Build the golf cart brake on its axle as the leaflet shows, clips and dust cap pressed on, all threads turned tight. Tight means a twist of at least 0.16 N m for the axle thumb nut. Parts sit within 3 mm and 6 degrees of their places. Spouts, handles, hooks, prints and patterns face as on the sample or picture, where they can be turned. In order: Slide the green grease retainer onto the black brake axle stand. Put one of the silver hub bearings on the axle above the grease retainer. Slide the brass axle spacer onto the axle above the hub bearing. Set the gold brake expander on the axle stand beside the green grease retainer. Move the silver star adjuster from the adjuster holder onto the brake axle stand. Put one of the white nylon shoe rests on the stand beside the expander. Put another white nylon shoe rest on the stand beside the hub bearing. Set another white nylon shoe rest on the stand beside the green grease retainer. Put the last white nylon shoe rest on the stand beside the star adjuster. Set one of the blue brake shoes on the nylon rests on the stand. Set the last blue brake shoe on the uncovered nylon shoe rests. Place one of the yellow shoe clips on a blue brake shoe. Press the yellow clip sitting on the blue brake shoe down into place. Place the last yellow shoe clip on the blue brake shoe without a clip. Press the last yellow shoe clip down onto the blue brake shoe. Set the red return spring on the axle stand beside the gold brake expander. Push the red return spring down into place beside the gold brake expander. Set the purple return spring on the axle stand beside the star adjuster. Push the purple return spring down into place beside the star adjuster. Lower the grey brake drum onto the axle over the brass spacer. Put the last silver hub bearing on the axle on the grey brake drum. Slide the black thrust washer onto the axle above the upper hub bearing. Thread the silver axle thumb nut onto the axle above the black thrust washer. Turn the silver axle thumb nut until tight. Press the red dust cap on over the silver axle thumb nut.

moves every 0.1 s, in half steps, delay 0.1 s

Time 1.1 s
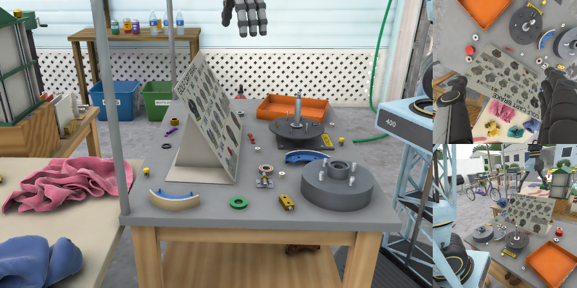C526 R518552542500600500540500408152t500408676i530590678m500590678r470590678e630462522

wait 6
Ri500502499r500502499
Ri500511495r500511495
Ri500517491r500517491
Ri500523487r500523487
Ri500521487r500521487
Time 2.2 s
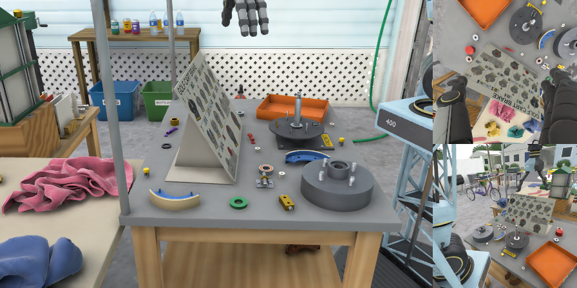C526 R518552542500600500540500408152t500408676i530605671m500590678r470605671e630462522

Ri500519487r500519487
Ri500512491r500512491
hold
hold
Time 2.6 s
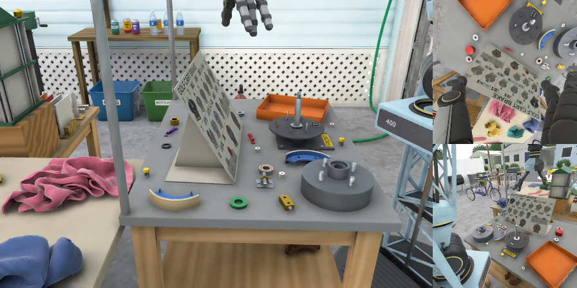C526 R518552542500600500540500408152t500407676i530624658m500590678r470624658e630462522

R500492498500502500500t500504500m500497500
R500488492500504500500t500507500m500493500
R499498472500510500500t500510500m500490500
R498514452500514500500t500510500m500490500
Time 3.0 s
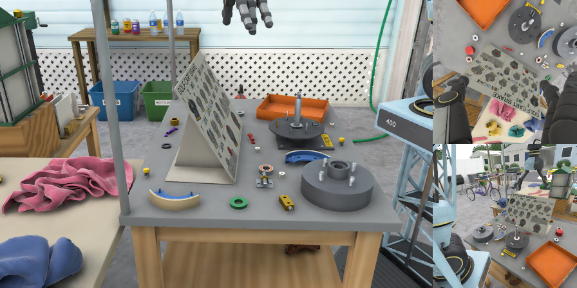C526 R518551540500600500536500407146t500414676i530624658m500583679r470624658e631462521

R497532436500518500500t500510499m500490499
R499544428500518500500t500508499m500490499
R499552426500518500500t500507500m500489500
R499554426500518500500t500506500m500489500
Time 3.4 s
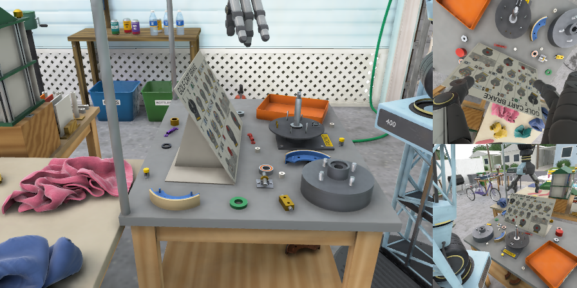C526 R518559525500600500524500403123t500424676i530624658m500570678r470624658e630462518

R497556430500518500500t500507500m500489500
R497556430500516500500t500507500m500489500
R499558428498514500500t500508500m500489500
R499556428498514500500t500508500m500488500
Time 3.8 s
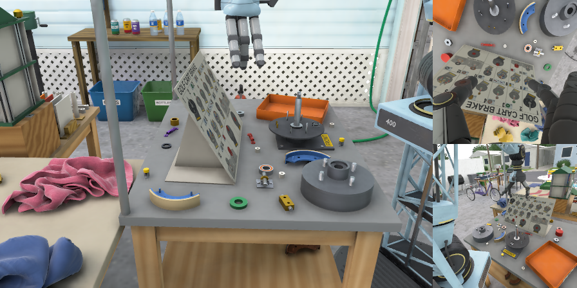C526 R517571510500600500512500401103t500431676i530624658m500557678r470624658e625463516

R499558430500516502500t500509499m500488498
R497558430500516502500t500509499m500488493
R499558430498516500500t500509499m500488488
R499558432498516500500t500509500m500489485
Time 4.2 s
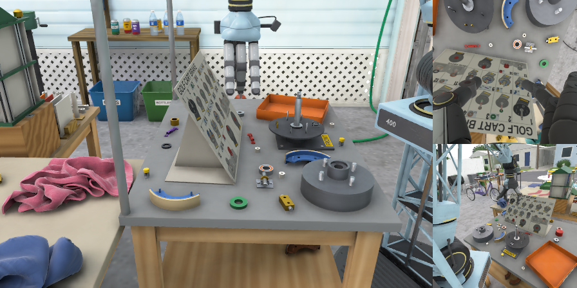C526 R517584495500600500500500400077t500441675i530624658m500542672r470624658e619465513

R499558432500514500500t500510500m500496492
R499558432500514500500t500510498m500497494
R497560432500514502500t500511492m500499497
R499560432498516502500t500512487
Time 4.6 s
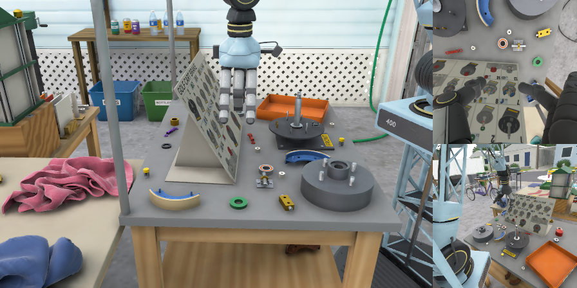C526 R516597481500600501488501401059t500452674i530624658m500535661r470624658e611468509

R499560432498516502500t500511484
R499560434500516500500t500512494i500499500m500491496r500499500
R499562434500514500500t500498502i500501499m500500499r500501499
R499562434500514500500t500498500m500501501
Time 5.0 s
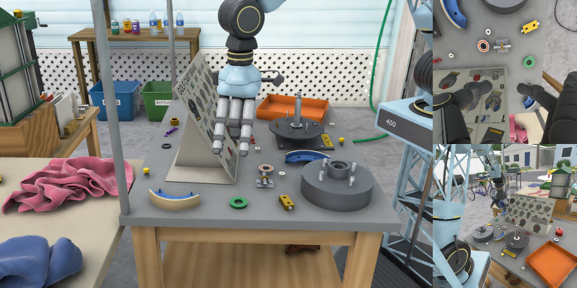C526 R516610467500600501477501403042t500465662i530621660m500530658r470621660e602473502

R499562436498516502500t500501498i500503497m500500501r500503497
R499564436498516502500t500501494i500504497m500502501r500504497
R498564440500516502500
R498562446500514500500t500499498
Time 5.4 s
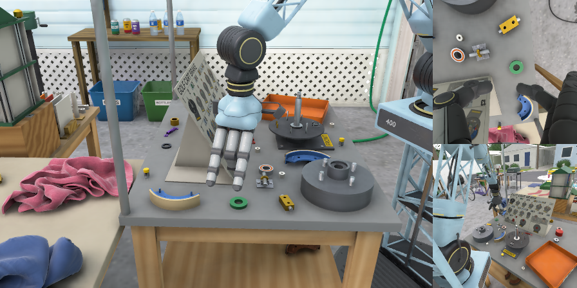C526 R516623453500600500465500406046t500464658i530623658m500533660r470623658e594479494

R500554460500512500500i500501499r500501499
R499546476498508502500
R500534490498504502500
R500526498
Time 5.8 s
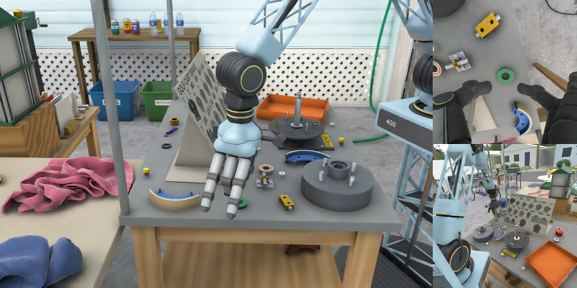C526 R515633447500600500459500409047t500463658i530625657m500534660r470625657e588484488

R500518500500500500500
R500514500
R500508500
hold
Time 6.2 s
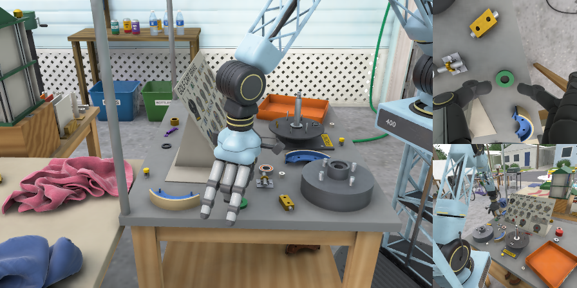C526 R515636447500600500459500409047t500463658i530625657m500534660r470625657e586486488

R500502500
R500502500
R500502500
hold
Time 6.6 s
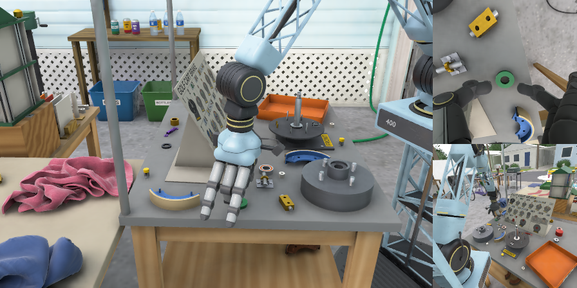C526 R515637447500600500459500409047t500463658i530625657m500534660r470625657e586486488

hold
R500508500
R500518500
R500528500
R500530500
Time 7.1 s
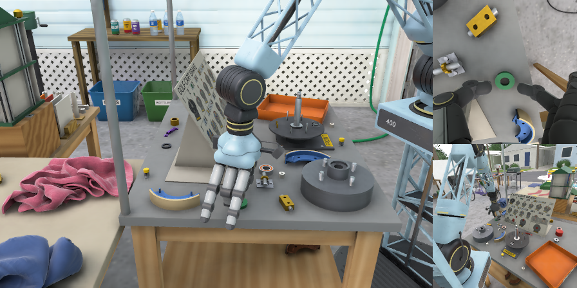C526 R515640447500600500459500409047t500463658i530625657m500534660r470625657e584487487

R500524500500502502500
R500516500
R500508502
hold
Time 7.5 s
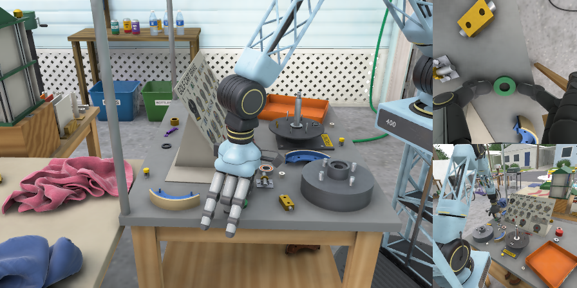C526 R515644447499600500458500409047t500463658i530625657m500534660r470625657e583489486

R500502502
hold
Rt500501500m500499500
Rt500504500m500496500
hold
Rm500496501
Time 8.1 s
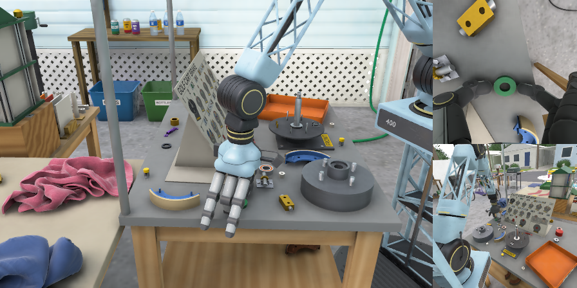C526 R515644447499600500458500409044t500465658i530625657m500532659r470625657e583489486

Rt500505500m500496501
Rt500502501m500501501
Rt500502500i500499501m500498500r500499501
Rt500503499i500494505m500495498r500494505
R500500500t500504498i500493506m500492497r500493506
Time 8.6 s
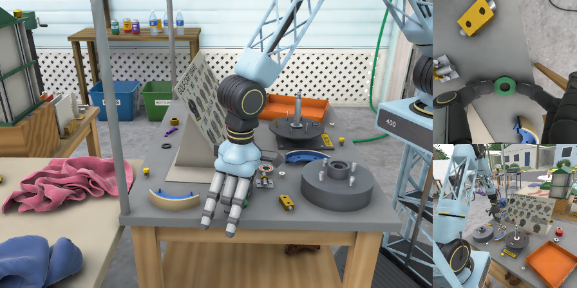C526 R515644447499600500458500409039t500468658i530623658m500531660r470623658e583489486

R500494500i500493506r500493506
R500486500t500505498i500492506r500492506
R502476504498502500500t500504499i500492506m500495499r500492506
R508468512498508500500i500492506r500492506
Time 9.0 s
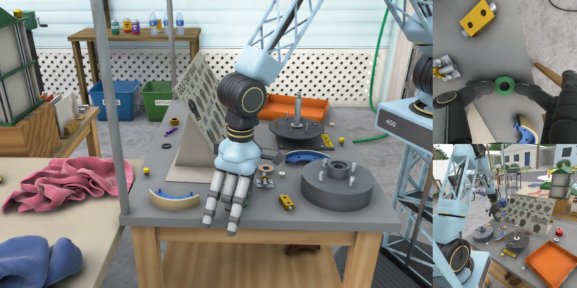C526 R516642447499600500458499409036t500469657i530614666m500528659r470614666e584488487

R519452535500516500500t500504499i500492505m500495499r500492505
R532442555500522500500t500505498i500493504m500493498r500493504
R541438572500528500500i500495503r500495503
R547440582500530498500t500506498i500493504r500494504
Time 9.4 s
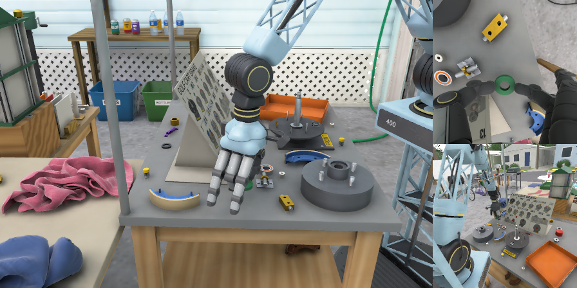C526 R521630458499600499444499417035t500469658i530605671m500528660r470605671e595478493

R551442586500530498500i500493504m500492497r500493504
R551444588500528498500i500495503r500495502
R551446588502528498500t500505498i500497502r500498501
R551448588502528498500i500498501r500498501
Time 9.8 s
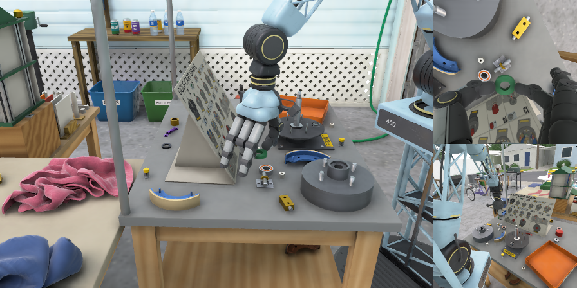C526 R532619476499600499428499430035t500470658i530600675m500528660r470599674e611468501

R551450588502528498500i500499500r500496501
R551450590500528498500r500497501
R551452590500528498500i500499500r500498501
R552452592500528498500i500498501r500499501
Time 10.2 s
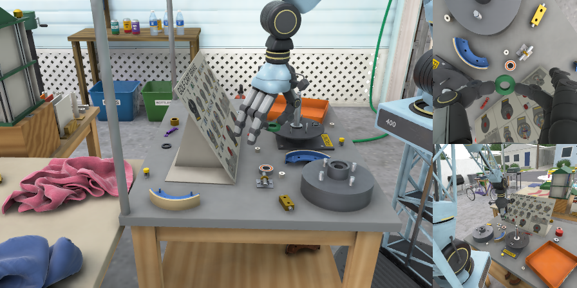C526 R543608495499600499415499447035t500470658i530598675m500528660r470596676e629462507

R552452592502530498500
R553454590502530498500i500497501
R552456592502530498500
R552458592502530498500
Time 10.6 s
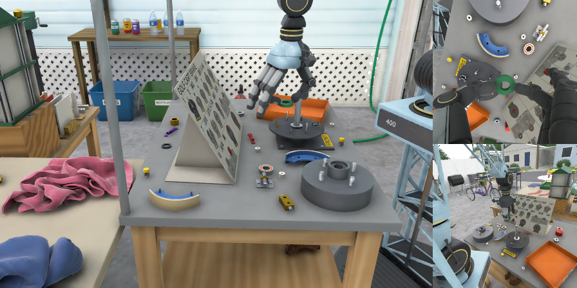C526 R554599514499600499406499466035t500470658i530595676m500528660r470595677e646458511

R550462592502532498500
R549470588500532498500
R539490572500528498500
R526508549502522500500
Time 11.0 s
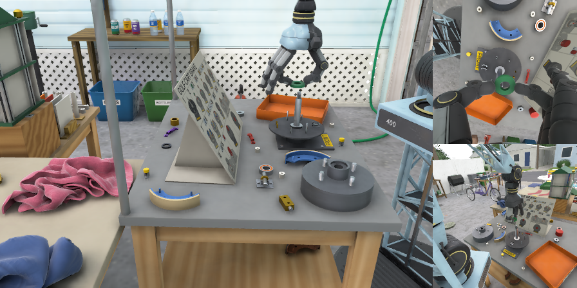C526 R564593532499600499401499488035t500470658i530594676m500528660r470595677e657457513

R511520524502512498500
R504522508502504498500
R500518502
R500512500
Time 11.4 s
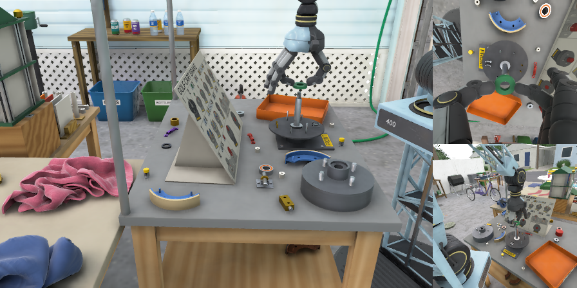C526 R566597535500600500400500494035t500470658i530594676m500528660r470595677e655458513

R500506498
R498504498
hold
hold
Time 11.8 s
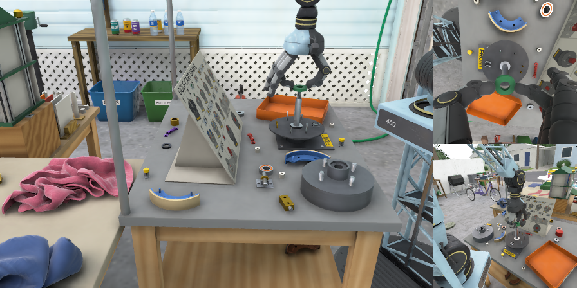C526 R565598535500600500400500494035t500470658i530594676m500528660r470595677e654458513

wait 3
R500508500496500502500
R500516500492500504500
R500522500
R500524500
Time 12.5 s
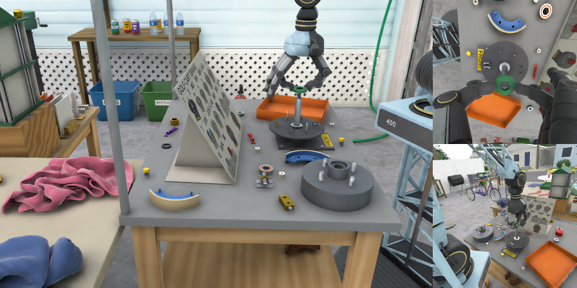C526 R565600535498600497400498494035t500470658i530594676m500528660r470595677e652458514

R500526500
R500526502
R500528502
R500532500
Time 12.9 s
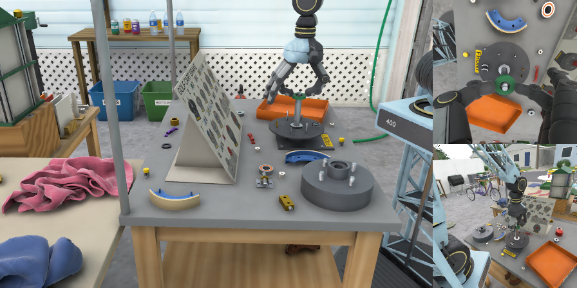C526 R565606535498600496400498494035t500470658i530594676m500528660r470595677e647458514

R500542500
R502552500
R500558500
R500556500
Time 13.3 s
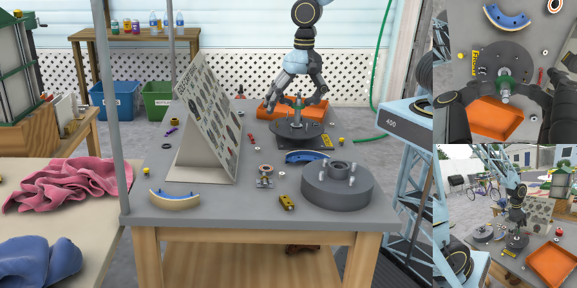C526 R565616535498600496400498494035t500470658i530594676m500528660r470595677e638460515

R500552500
R500546500
R500532500
R500518500
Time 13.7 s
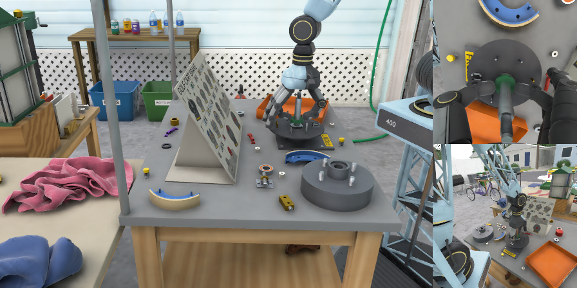C526 R565626535499600496400498494035t500470658i530594676m500528660r470595677e628462517

R500506500
hold
R500502500
hold
Rt500504499m500494498
Rt500501499m500498499
Rt500499500m500501500
hold
Rt500499500m500502500
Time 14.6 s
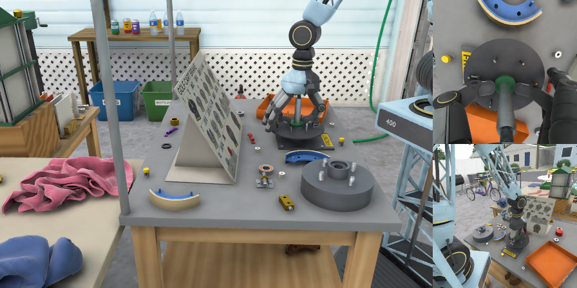C526 R565628535498600496400498494037t500469658i530594676m500529660r470595677e627462517

Rt500498500
Rt500496500m500504500
Rt500493500i500510495m500505500r500510495
Ri500517491r500517491
Rt500496500i500517491r500517490
R500498500i500516489r500514491
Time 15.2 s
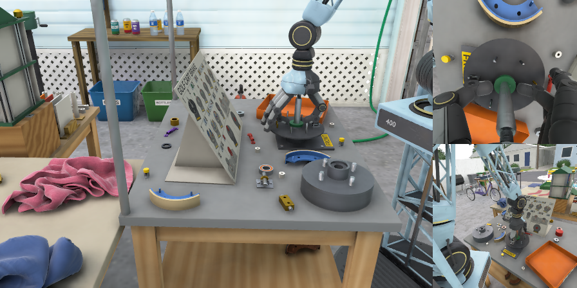C526 R565628535498600496400498494047t500464657i530606671m500534660r470607671e627463517

R502488500500496500500i500515489
R502476498500490500500i500512491r500508494
R500466490500480500500t500500501i500508494r500505496
R499464480500468500500r500505496
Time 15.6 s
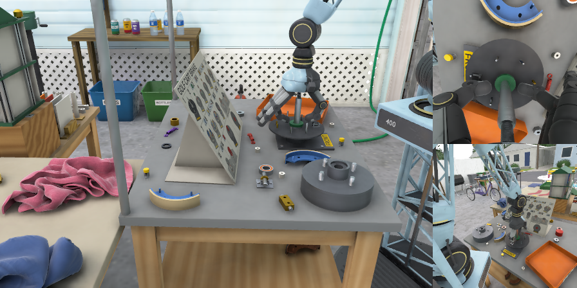C526 R565625535498600496401498489048t500463657i530623658m500535660r470617664e632461516

R501470470500462500500t500501500i500501499r500505495
R502480460502462500500r500506494
R500490450502462500500
R498496446500462500500r500505496
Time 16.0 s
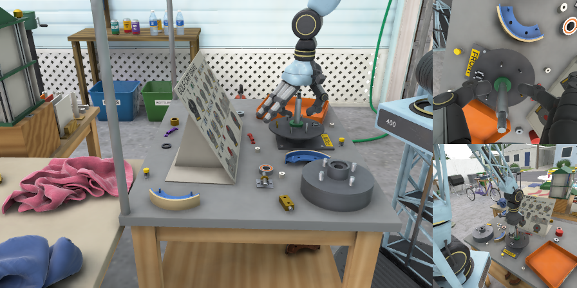C526 R566619528499600497407498463048t500463658i530624657m500535660r470619662e637460514

R494498446500462500500
R486500447500462500500
R478500447500462500500r500504496
R474500451500464500500
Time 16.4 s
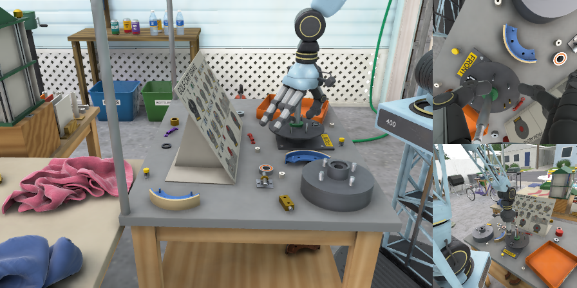C526 R564619516500600498422498438048t500463658i530624657m500535660r470622659e636460512

R470500453500464500500
R466500455500462500500r500504496
R460500456500462500500r500503497
R460500456500462502500
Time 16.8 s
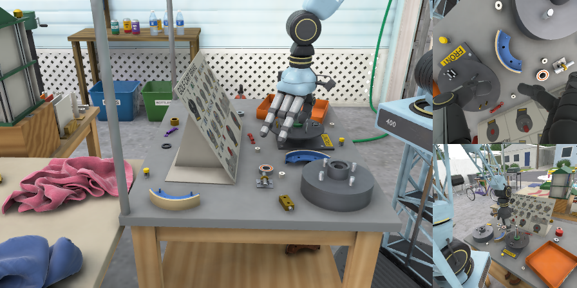C526 R557619506501600499442499419048t500463658i530624657m500535660r470621660e630461510

R460502456500462502500
R458502460500462500500r500503497
R459504462500462500500
R461508464500464502500r500503497
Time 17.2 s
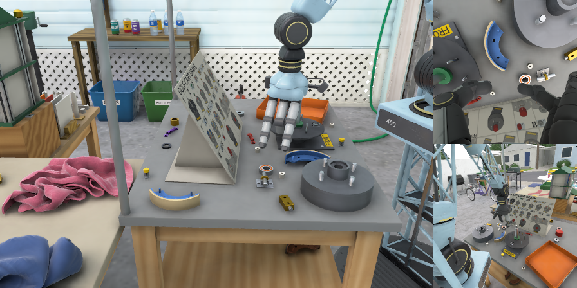C526 R548619497501600499467500406048t500463658i530624657m500535660r470620661e623464508

R465512467500464502500r500503497
R467516469500462502500
R471522473500462502500r500506495
R475526477500462502500
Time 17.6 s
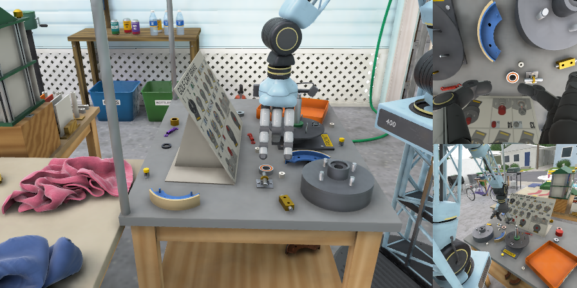C526 R541622490500600500494500400048t500463658i530624657m500535660r470618663e614467507

R479532481500462500500
R485538485500464500500
R490542490500468502500
R494542496500474502500
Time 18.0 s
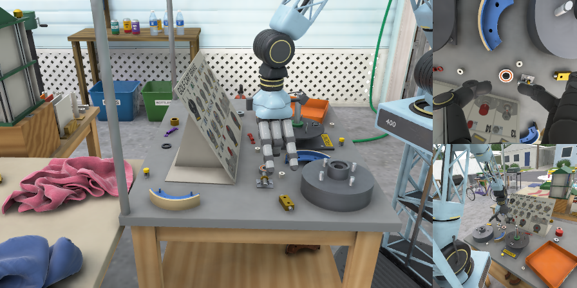C526 R537629486500600500521500402048t500463658i530624657m500535660r470624658e605471507

R498534500500486502500
R500524500
R502514498
R500510500500500500500
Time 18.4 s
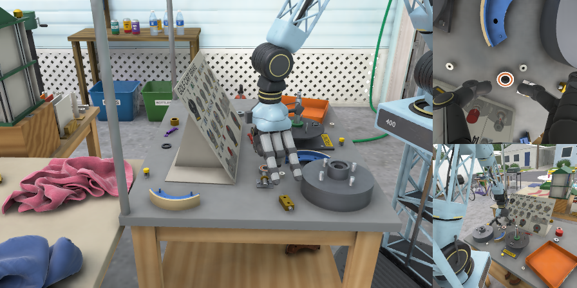C526 R536636486499600500530500405048t500463658i530624657m500535660r470624657e601473507

R500508502
hold
hold
R500500500
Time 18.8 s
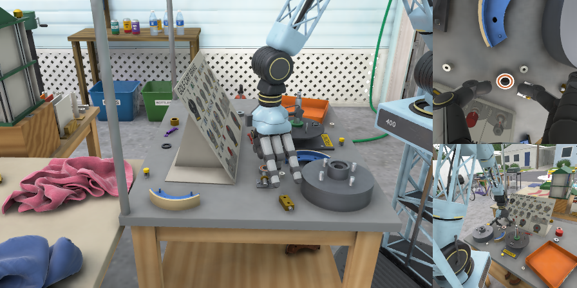C526 R536637486500600500530500405048t500463658i530624657m500535660r470624657e600474507

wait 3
R500508500
R500516500498500500500
R500524500
R500526500
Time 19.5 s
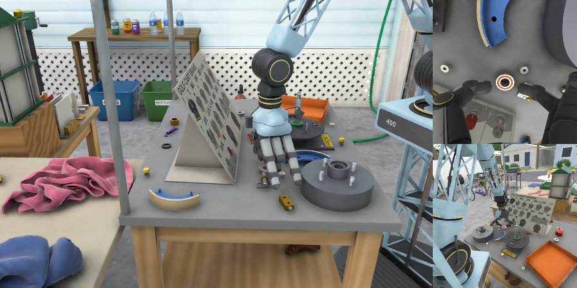C526 R536639486500600499530500405048t500463658i530624657m500535660r470624657e598475507

R500524498
R500516498
R500508500
hold
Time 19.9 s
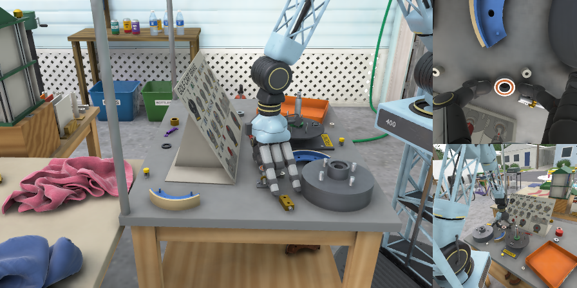C526 R536644486500600499530499405048t500463658i530624657m500535660r470624657e595477507

hold
hold
Rt500503500m500496500
Rt500504500m500495500
Rt500504500
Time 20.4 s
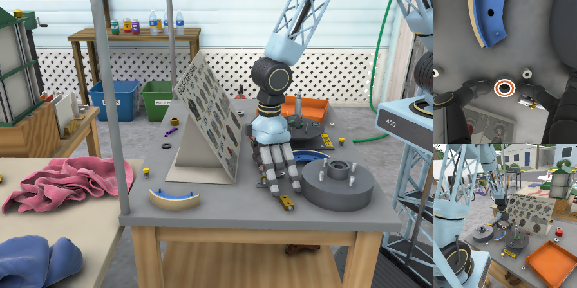C526 R536644486500600499530499405045t500464658i530624657m500533660r470624657e595477507

Rt500503500m500495500
Rt500505500m500495500
Rt500505500
Rt500501500m500499500
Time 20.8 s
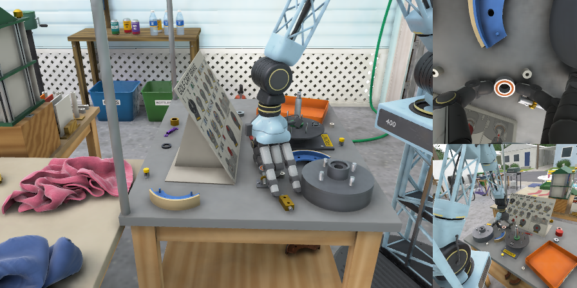C526 R536644486500600499530499405036t500469658i530624657m500528660r470624657e595477507

Rt500502499i500498502m500496498r500499501
Rt500503498i500494505m500492497r500494505
Rt500505498i500493506m500491496r500490508
R500496500t500505498i500492506m500491497
R500488500t500506498i500492506m500491497r500492506
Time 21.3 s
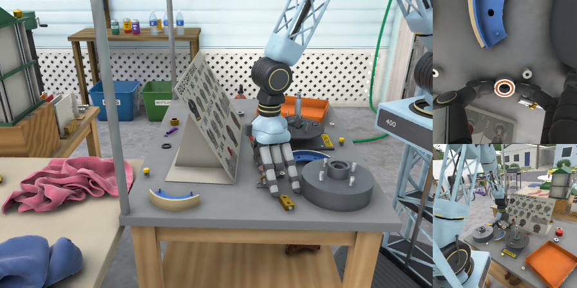C526 R536644486500600499530499405035t500469658i530619662m500527660r470618662e595477507

R500480502i500492506r500492506
R500472502i500492505r500492505
R500456506i500492505r500492505
R501434514i500492505r500492505
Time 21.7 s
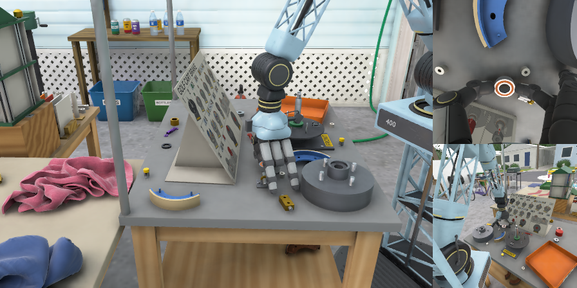C526 R536639486499600499530499405035t500469658i530610669m500527660r470609669e600474508

R501420532i500492505r500492505
R502418556500504500500i500492505r500493504
R505424574500506500500
R511432582500506498500
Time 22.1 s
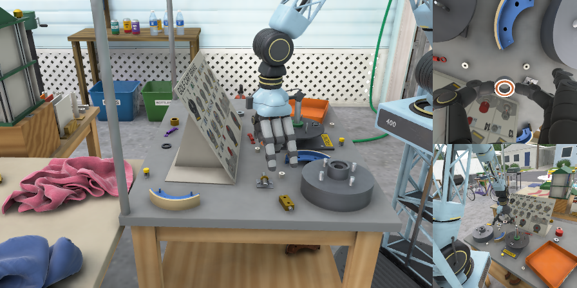C526 R537623495499600499529500404035t500469658i530601674m500527660r470600674e614467513

R519444577500512498500
R524454563502520498500
R528460551502528500500i500501499r500498500
R530462543502534500500
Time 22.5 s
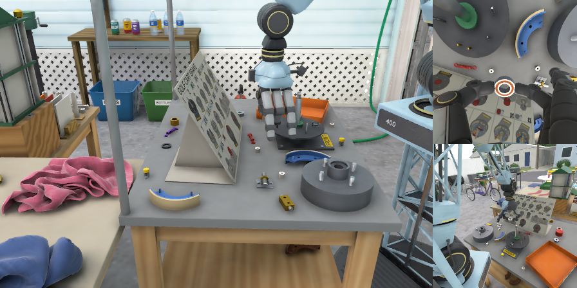C526 R541612510499600500518500402035t500469658i530598675m500527660r470599675e627463515

R534462543500536498500
R536462543500538498500i500498500r500497501
R538462542500538500500
R540462540502538500500i500497501
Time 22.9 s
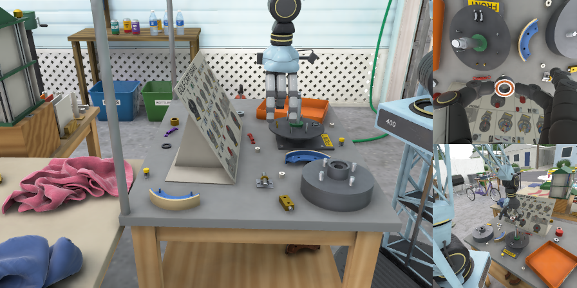C526 R548604519499600499491499400035t500469658i530598675m500527660r470596675e639460515

R541462538500538498500i500497501
R541466536500538498500
R539470536500536498500
R537474533500536500500
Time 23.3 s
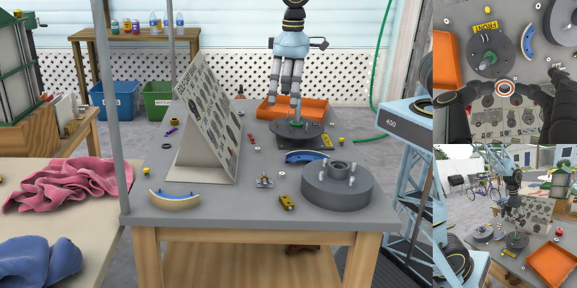C526 R557596527499600500464499407035t500469658i530595676m500527660r470595676e650458513

R533482531500536498500
R531490529502538498500
R525502523502536498500
R517516515500532500500
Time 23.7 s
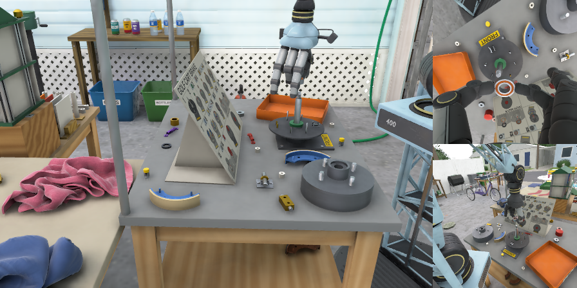C526 R564593534499600500440500420035t500469658i530594676m500527660r470595676e656457512

R510524508500522500500
R504524504
R500518502
R498512500
